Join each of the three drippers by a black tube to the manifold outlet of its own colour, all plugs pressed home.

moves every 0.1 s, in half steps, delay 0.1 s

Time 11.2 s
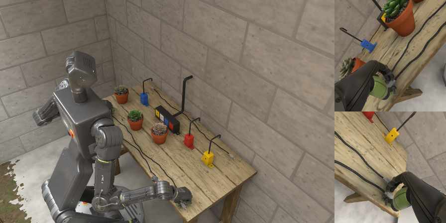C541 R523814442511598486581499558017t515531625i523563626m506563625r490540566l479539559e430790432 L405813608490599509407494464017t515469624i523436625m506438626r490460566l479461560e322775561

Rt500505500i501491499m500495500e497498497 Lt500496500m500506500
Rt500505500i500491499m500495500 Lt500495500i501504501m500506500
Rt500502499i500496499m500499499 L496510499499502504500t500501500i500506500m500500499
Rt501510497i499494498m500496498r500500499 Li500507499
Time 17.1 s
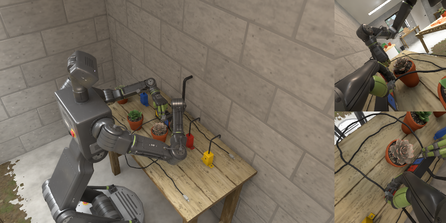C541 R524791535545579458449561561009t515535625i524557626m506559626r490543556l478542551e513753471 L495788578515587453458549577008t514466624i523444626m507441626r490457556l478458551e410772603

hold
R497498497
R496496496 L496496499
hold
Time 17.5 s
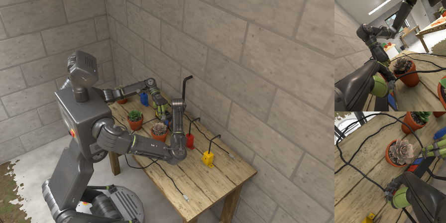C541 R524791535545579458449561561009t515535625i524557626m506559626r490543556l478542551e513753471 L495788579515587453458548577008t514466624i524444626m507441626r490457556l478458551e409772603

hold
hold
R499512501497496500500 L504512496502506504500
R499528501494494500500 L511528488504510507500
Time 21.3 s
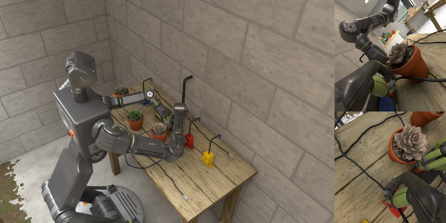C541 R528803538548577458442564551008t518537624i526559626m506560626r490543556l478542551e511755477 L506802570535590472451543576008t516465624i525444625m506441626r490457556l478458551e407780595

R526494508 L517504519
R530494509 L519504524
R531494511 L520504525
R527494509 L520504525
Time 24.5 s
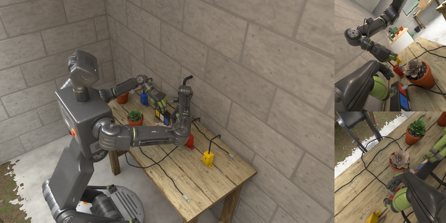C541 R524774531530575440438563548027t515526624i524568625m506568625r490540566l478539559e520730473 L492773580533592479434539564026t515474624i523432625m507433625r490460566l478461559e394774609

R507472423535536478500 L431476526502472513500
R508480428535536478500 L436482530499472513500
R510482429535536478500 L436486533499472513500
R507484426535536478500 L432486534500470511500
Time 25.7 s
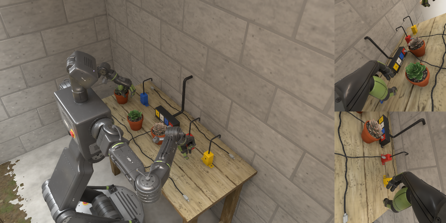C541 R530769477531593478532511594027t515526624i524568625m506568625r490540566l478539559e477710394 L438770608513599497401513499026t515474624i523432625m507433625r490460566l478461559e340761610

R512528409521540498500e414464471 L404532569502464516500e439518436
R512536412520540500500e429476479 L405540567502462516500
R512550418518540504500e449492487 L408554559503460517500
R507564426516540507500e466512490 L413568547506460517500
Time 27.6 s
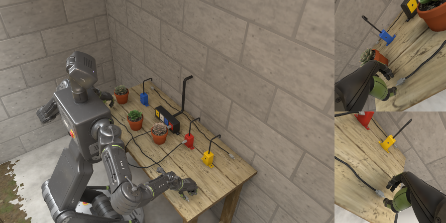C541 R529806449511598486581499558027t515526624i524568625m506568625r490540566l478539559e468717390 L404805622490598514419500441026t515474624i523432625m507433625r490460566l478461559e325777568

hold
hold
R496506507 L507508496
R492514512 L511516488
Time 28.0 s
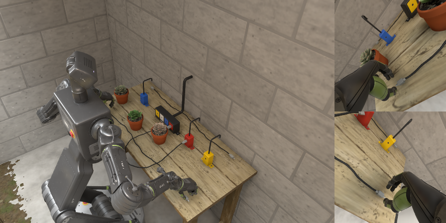C541 R529807449510598486581500558027t515526624i524568625m506568625r490540566l478539559e468717390 L405806622490598514419500441026t515474624i523432625m507433625r490460566l478461559e325777568

R490522516 L512526484
R490528516 L512530484
R495526511 L510528490
R497520506499500501500t500504500i500496500m500496500 L504522496t500495500i500505500m500505500
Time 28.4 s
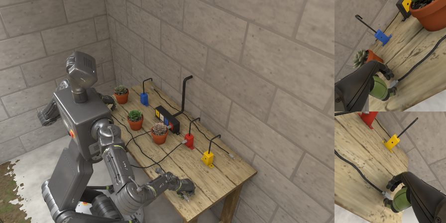C541 R527813452511598486581499558027t515526624i524568625m506568625r490540566l478539559e472720392 L407812619489598514419500441026t515474624i523432625m507433625r490460566l478461559e327779564

R499514504 L501516499
R500508503t500504500m500496500 L500510500i500505500m500505500
R497506500t500504500i500497500m500496500 Lt500496500i501506500m500505500
Rm500496500 Lt500496500i501506500m500505500
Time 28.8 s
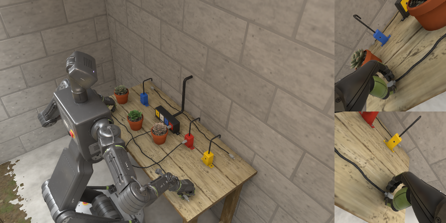C541 R527814453511598486581499558019t515530624i524564625m506563625r490540566l478539559e473720392 L408813619491598515419502441017t515469624i523436626m507439625r490460566l478461559e327780563

Rt500503500i500497500m500496500 Lt500496500i500507499m500505500
Rt500504500i500496500m500496500 Lt500501500i500508499m499500500
Rt500502500m500496500 Li500508499m500500499
Rt500499500i500496500m500501500 L496510499497502503500
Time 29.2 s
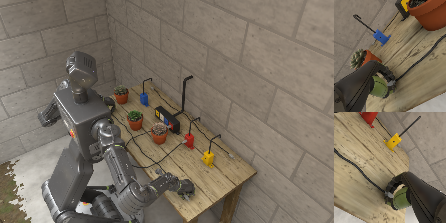C541 R528814453511598487581499558014t515533625i524563625m506560626r490540566l478539559e473721392 L408813619491598515419502441013t515469625i524441626m506440626r490460566l478461559e327780563

Ri500495500 Li500507500
Ri500495500 Li500507499
Ri500494500 Lt501495499i499503499m500501500
Ri500493499 L496510499t501487496i498505496m499505498r500499498l501500498
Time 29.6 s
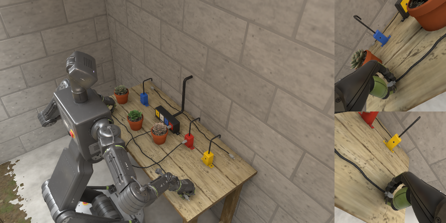C541 R528814453511598487581499558015t515531624i524561626m506561625r490540566l478539559e473721392 L408813619491598515419502441012t515470625i525445626m507441625r490460566l478461559e327779563

R494500497i500492499e504490498 L497502500t502479494i497508496m499508497r500500497
R493490499i500492499e501488499 L500490503t502479493i497511496m499509496l501500497
R494474506t500505499i499498499m500498499e493488496 L506476508i498511496r500500497
R495466509t501511497i498496498m500496498r500501498l501501498 L512468511t502487496i499509497m500506498r500500497l501500498
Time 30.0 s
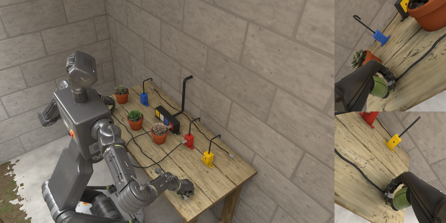C541 R526811453510598486581500558013t515530625i524555626m506561625r490540566l478539559e472719392 L408811619490598514419500441008t514466624i523444626m506441625r490460563l479461557e327779565

R495470509r500500497 L513470512r500500497l500500498
R495478509t501510497i499495498m500496499l501501497 L512478511t502486496r500500497l500500498
R497486506t501511497i499494498m500495499r500500497 L506488506m500507497r500500497l500500498
Rt502513496i499493497m500494498r500500497l500500498 L501496501
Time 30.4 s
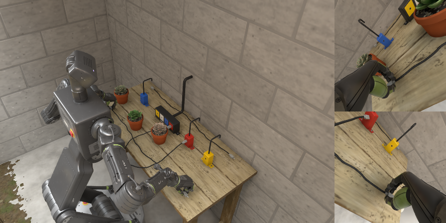C541 R525807454510598486581500558009t515534624i524555625m506560625r490540563l479540557e470717391 L411806620490598514419500441008t514466624i525445626m506441625r491460560l479461554e330779570

Rl500500498 Lr500499498l500499498
Rt502513496r500500497l500500498
R501498501l500501498 L501496501
R502492504501496499500 L507484501494506503500r499499498l500499499
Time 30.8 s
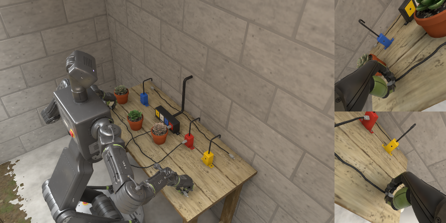C541 R525806454510598486581500558009t515534624i524555625m506559625r490540559l479540554e470717391 L411806620490598514419500441008t514466624i525445626m507441625r491459558l479460552e330779570

R503484508501492499500t502514496i498493498r500501498l500501498 L514468502489514509500e517498563
R503472514501486499500 L525448499482524513500e535492600
R502464518500480500500t502515495i498492497m499494497r500501498l500501498 L535430492478532515500r500498499l500499499e551476623
R503458523499476499500i498491497m499493497r500501498 L548416482478540515500t502484495i497509497m499508497e564458633
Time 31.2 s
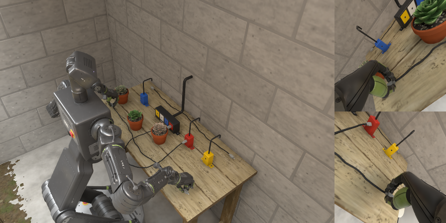C541 R526801456512599488575499566008t515534624i524556626m506559625r490541557l478541552e468715390 L416795619483598505411487457008t514466624i525445626m507441625r490458556l478459551e337777590

R505458527497472497500 L557410472479546513500t502482494i497510496m499509496e566428640
R506460528496470496500r499501499 L564412459482548508500t503480493i497511496m499510496e561410627
R508462530493470496500 L568420449486546500500t503479493e567424597
R506466531490470496500t502516494r499501500 L573432437491544489500e576462559
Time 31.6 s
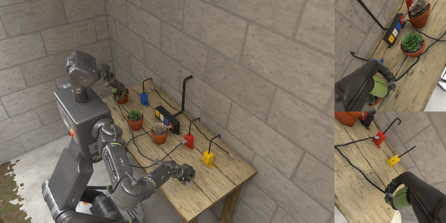C541 R528792463517598487558500581008t515534624i524555626m506559625r490542556l478542551e470711391 L429777610477597501403478492008t514466624i524445626m506441625r490457556l478458551e351761616

R505472532490472496500 L578444430494540480500i497512496
R506478534489472495500 L582454426499540475500
R507482537484470493500t502516495i498490496m500492497 L584462426502540472500
R510486542479468493500t502517495 L589468430501540470500t503479492i498513495m499511495
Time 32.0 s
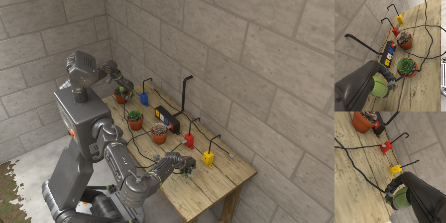C541 R529787470524595483539507592008t515535624i524555626m506559625r489542556l478542551e476712394 L447766595495600505403494522008t514466624i523445626m506441625r490457556l478458551e371762620

R510488548474466492500t502517494 L590474440499542472500
R513494553470462491500t502518494i498490496 L594486460501544476500
R514498555466460492500t502519493m500491496 L593496478500544480500
R515504553463460495500i498489496 L585512501500544486500
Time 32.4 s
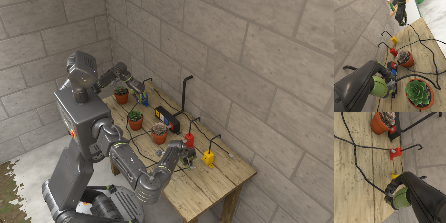C541 R533786480536589471513527596008t515534624i524555626m506559625r489542556l478542551e491719403 L468763585513599504416509553007t514466624i525446626m506441625r490457556l478458551e389765617

R515510551462462497500 L574526521500540492500e548508485
R517518546462462500500t502520493 L559540525498534493500
R519524543460464501500 L543552519498528493500
R519530541459466502500 L524568512500520494500
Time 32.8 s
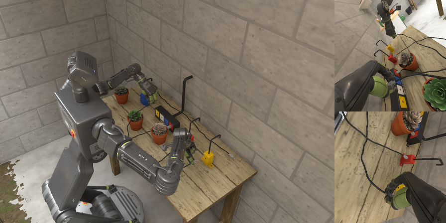C541 R538790490546578458486553584008t515534624i524555626m507559625r489542556l478542551e506728419 L483771589519598499433513573007t514466624i525446626m506441625r490457556l478458551e397767614

R521536539458468504500 L510582510500516494500
R526540539458472504500 L497596511498512493500
R528540538460478501500 L489598517498508493500t502484495i497509496m500508496
R525536532468484502500 L484586526498506496500
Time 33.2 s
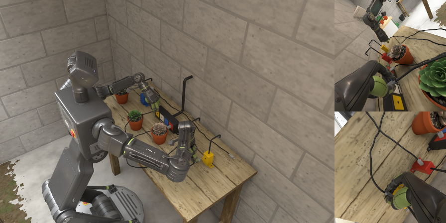C541 R544799498554564446469575558008t515534624i524555626m507559625r489542556l478542551e515735440 L484792591523597496441517579008t514466624i525446626m506441625r490457556l478458551e391774610

R520530525476492502500 L482564530m500508497
R516522515486496500500 L485542527501500499500i498509497
R509514508492498500500 L489524520501500499500
R503506503 L495508509
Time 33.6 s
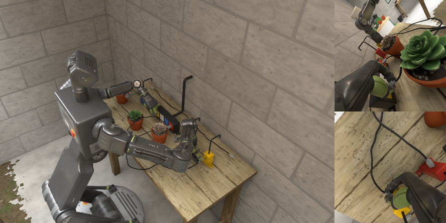C541 R548804502556558440465582546008t515534624i524555626m507559625r489542556l478542551e517739451 L481802597524597496443517580008t514466625i525446626m507441626r490457556l478458551e387776609

R500500500 L497502503
hold
hold
hold
hold
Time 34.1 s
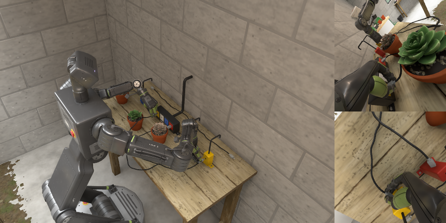C541 R548804502556558440465582546008t515534624i524555626m507559625r489542556l478542551e517739452 L481803598524597496443517580008t514466625i525446626m507441626r490457556l478458551e387776609

L497496497
R497496497 L496496496
hold
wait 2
R500498500497502503500 L500496500503498497500
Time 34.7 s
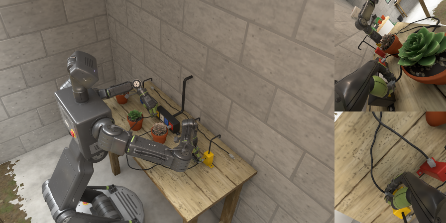C541 R548804502556558440465582546008t515534624i524555626m507559625r489542556l478542551e517739451 L481802597524597496443517580008t514467625i525446626m507441626r490457556l478458551e387776609

R503498503494504506500 L503496500504496493500
R504496504494504506500 L501496501504494493500
R504496504494504506500 L501496501504494493500
R504496501 L501496501
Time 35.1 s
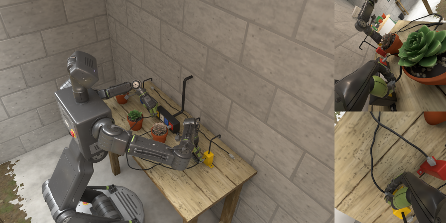C541 R549804502552557437463582544008t515535624i524555626m507559625r489542556l478542551e518739455 L482802598528596499441518578008t514467625i525446626m507441626r490457556l478458551e385777608

R504498504 L503498503
R504498504 L504498504
R504498504 L506498503
R507498504 L507498504
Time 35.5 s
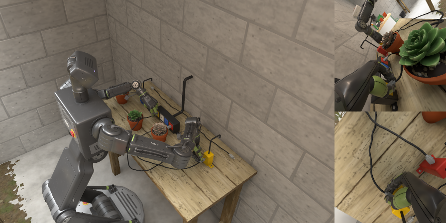C541 R550804503551557436463582544008t515535624i524555626m507559625r489542556l478542551e518739457 L483802598529596500440518578008t514467625i525446626m507441626r490457556l478458551e386776608

R509498505 L509498508t502481494i497510496m499510496
R509496508 L510498510t502479493i497511495m499510495
R510496510 L510498510t502478492i496513495m498511495
hold
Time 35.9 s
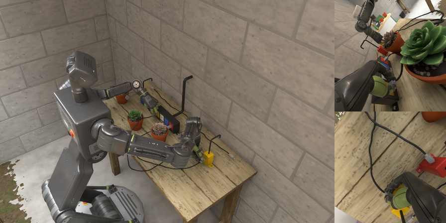C541 R551804503550557435463582544008t516535624i525555626m507560625r489542556l478542551e518739458 L484802599528596500440518578008t516466625i525445626m507441626r490457556l478458551e387776608

Li496513495
hold
hold
R513496507 L509500511501502499500
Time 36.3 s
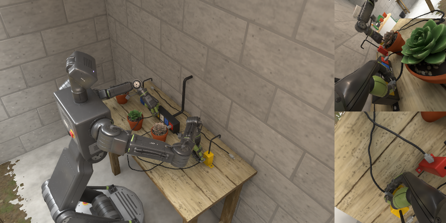C541 R551804503550557435462582544008t517535624i525556626m507560625r489542556l478542551e518739458 L484802599528596500441518578008t516466625i525445626m506441626r490457556l478458551e387776608

R516496510499498499500 L510500515503506497500
R516494510 L510500518504506496500
R519492509 L512500522504506496500
R523492511501498499500 L513500524
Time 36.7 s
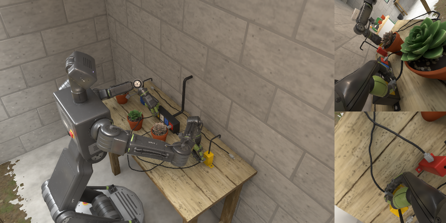C541 R552804504550557435462582542008t517536624i525557626m507561626r489542556l478542551e518739460 L484802599530596499445518582008t517465624i525444627m506441626r490457556l478458551e389775609

R526492514i496487495m498488495 L516502526
R527492515 L519502529
R529492516 L521502531
R530492515
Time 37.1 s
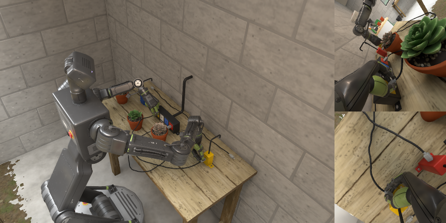C541 R553803504549557435460582542008t518538624i526558627m506563626r489542556l478542551e518739461 L485802601530595499446518582008t518463624i526442627m506439627r490457556l478458551e391775609

R527492515
L513500524
hold
R519492509 L512500522
R510496507501500496500 L506500514501496499500
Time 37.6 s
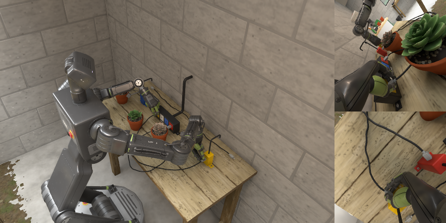C541 R554803505550558435460582542007t518539623i526560627m506563627r489542556l478542551e518739462 L485802601530596498447518583008t518463624i527442627m506439627r490457556l478458551e391775609

R500498503501500499500 L499500504501498499500
R494500500500500500500 L494500497501500499500
R490500499 L491498495500500500500
R490500499 L491498495
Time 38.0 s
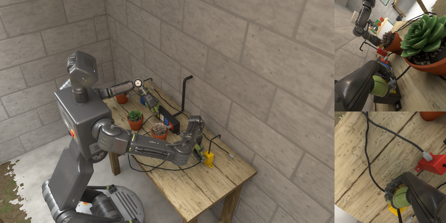C541 R553804505549557435460582542007t517537624i525557627m506560626r489542556l478542551e518739460 L485802600530595498447518583007t516464624i525443627m505440627r490457556l478458551e389775609

hold
hold
hold
Rt501517494i497489496m500491496 L494498497t501482494i497512496m500511495r500500501l500501501
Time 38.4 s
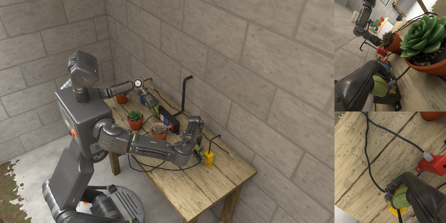C541 R553804504550557435461582542007t516536624i524556626m506560626r489542556l478542551e518739459 L485802600530595498447518582007t515465624i525444627m505440627r490457556l478458551e388775609

R496498499t500506497i499498498m500497497r500500502l500499501 Lt501493497i498503498m501504497r500500503l501502502
R497498500t500495500i500508499m501505499r501498507l501499504 L496498499t500505499i500491499m501495498r500502507l500501505
Rt500491500i501511499m501507499r501498509l501498505 Lt500509500i499489499m501492499r500503508l501502505
R499496501t500490501i500512500m501507500 L499498499t500510501i500489499m500492500r500502506
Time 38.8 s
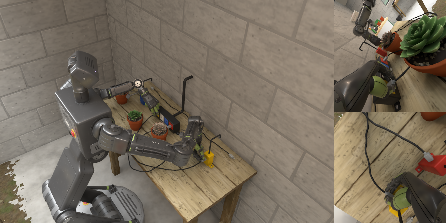C541 R552804504550557435460582542016t515532624i524562625m506564625r490541562l479541555e518739460 L484802600530595498447518583016t515468624i524438626m506436625r490459562l478460555e388775609

R500494503i500506500r500500504 L500494500t500507501r500501503l500500502
R489482509t500498500m500501500l500500502 L493478499i500498500m500498500r500500502l500500502
R476462513 L484454496
R471432522501500501500t500501500l500500502 L482424496l500500502
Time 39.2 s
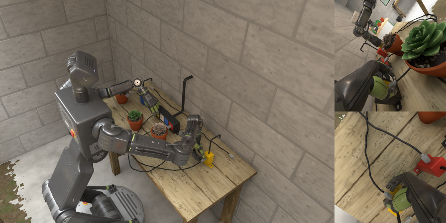C541 R550800506550557435460582542027t515526624i524568625m507568625r490541566l479540557e518738460 L483798600530595498447518583028t515475625i524432625m506431625r490460566l478461558e387774610

R474406528503502500500e509460511 L484400502501496499500
R488392524511504488500 L489392514505492491500
R505390515521508475500l500499501 L492396526512488481500l501501501
R516408507529512467500 L495416534516484471500
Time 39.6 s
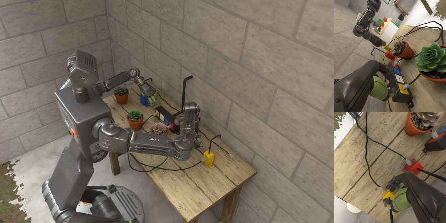C541 R548779512553559439469581550027t515526624i524568625m507567625r490541566l478540559e520729458 L481776603536593505443518580028t515475625i524432625m506431625r490460566l478461559e386768616

R521426504534512461500 L498436540518480464500
R526440502536512460500 L498452542518480464500e463512492
R526448502537514461500 L498458545518480464500
R527454506542514465500 L498464554516478466500
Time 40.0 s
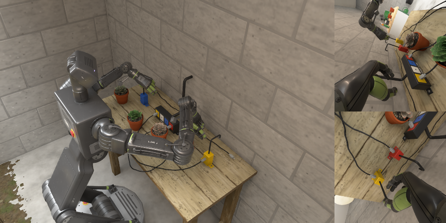C541 R554765513564556448498569572027t515526624i524568625m507567625r490541566l478539559e519726448 L481763613557579523437524574028t515475625i524432625m506431625r490460566l479461560e378769615

R530458512544514468500 L499468562512476467500
R532462516546516472500 L499472571508474472500
R533468520549516478500 L498478578504472476500
R535476525552516486500 L496482585498472482500
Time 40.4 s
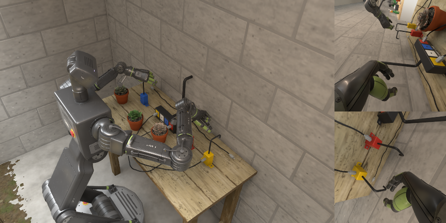C541 R562757517571558460520538590027t515526624i524568625m507567625r490541566l478539559e517727441 L482757629567563540430534563028t515475625i524432625m506431625r490460566l479461560e372772613

R535480530554514493500e494508483 L495484589494470486500
R535486533554512496500 L494490594491470489500
R533490535555514500500 L494494596487468493500
R532500536552516506500 L490502604483466498500e527496504
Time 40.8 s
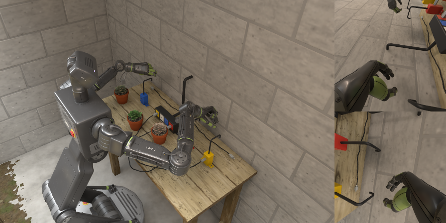C541 R570754525569569479531498595027t515526624i524568625m507567625r490541566l478539559e516730439 L481755650561561550421544543028t515475625i524432625m506431625r490460566l479461560e374772613

R531510537548516513500 L484510612477464503500e530490509
R526526533539518523500 L477526611471464511500e530480518
R522538529526520530500 L471540605465466519500
R515550522511520535500 L467552590462470528500
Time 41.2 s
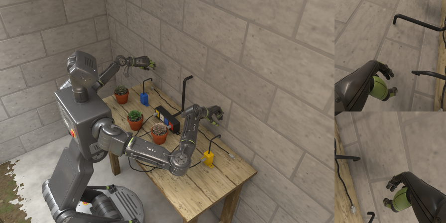C541 R576761533555583491547478586027t515526624i524568625m507567625r490541566l478539559e516735444 L476761675543576549411543511028t515475625i524432625m506431625r490460566l479461560e380768616

R507560515500518541500 L466562576461474532500
R506580511497514541500 L473580560464478532500
R509598511497510538500 L483596547468480530500
R513610510498508531500 L501606528477482525500
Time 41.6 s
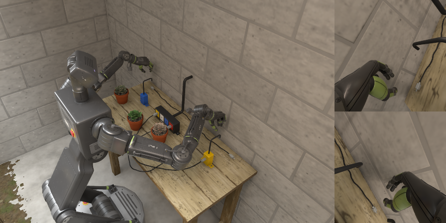C541 R576779536526596485560496580027t515526624i524568625m507567625r490541566l478539559e518739455 L469780689515594530403520486028t515475625i524432625m506431625r490460566l479461560e388760621

R517608508502506521500 L514604511486484517500
R514596505505502513500 L520590497495488509500
R511576503506500506500e492524523 L521572490499494504500
R507554501507500501500 L517552488501496501500
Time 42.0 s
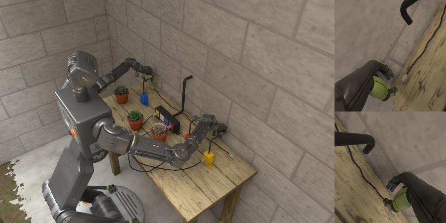C541 R579801538514598487562502578027t515526624i524568625m507567625r490541566l478539559e516746462 L473800690505597523404511476028t515475625i524432625m506431625r490460566l479461560e397761619

R506534500 L511532491
R501516501 L503514494501498501500
L501502496
hold
